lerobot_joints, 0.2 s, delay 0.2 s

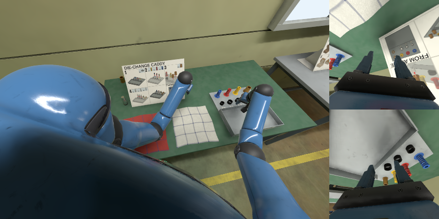R joints -7 43 63 -2 -85 4, 748 -144 117, 37 2 -93, -5 100 0, 56. L joints -1 21 103 -9 -98 0, 626 236 135, 44 14 -89, -6 99 13, 60. Torso joints 668. Base. Camera 89 38 760, 44 30 -84, 55 -83 0
{"right_j1.pos": -6.7, "right_j2.pos": 42.9, "right_j3.pos": 63.4, "right_j4.pos": -1.6, "right_j5.pos": -84.7, "right_j6.pos": 3.7, "right_grip.pos": 59, "left_j1.pos": -1.3, "left_j2.pos": 21.0, "left_j3.pos": 103.1, "left_j4.pos": -8.6, "left_j5.pos": -97.9, "left_j6.pos": -0.2, "left_grip.pos": 64, "t1.pos": 668.1, "forward.pos": 0.0, "left.pos": 0.0, "turn_left.pos": 0.0}

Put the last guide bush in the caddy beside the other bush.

{"right_j1.pos": -6.7, "right_j2.pos": 43.0, "right_j3.pos": 63.3, "right_j4.pos": -1.6, "right_j5.pos": -84.6, "right_j6.pos": 3.7, "right_grip.pos": 59, "left_j1.pos": 4.0, "left_j2.pos": 25.5, "left_j3.pos": 109.8, "left_j4.pos": -9.0, "left_j5.pos": -105.2, "left_j6.pos": -3.8, "left_grip.pos": 64, "t1.pos": 668.1, "forward.pos": 0.0, "left.pos": 0.0, "turn_left.pos": 0.0}
